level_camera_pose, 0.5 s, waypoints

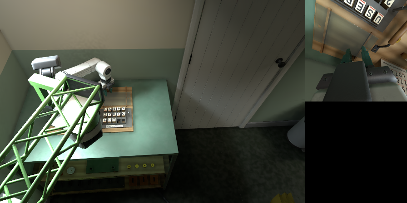R -244 1166 963, 0 100 -1, -73 -1 -68, 33. Base. Camera 1266, 4 79 61, 100 -6 0
R439791491500600499427499432033 B500500500

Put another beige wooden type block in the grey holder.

R432795512500600500407500463033
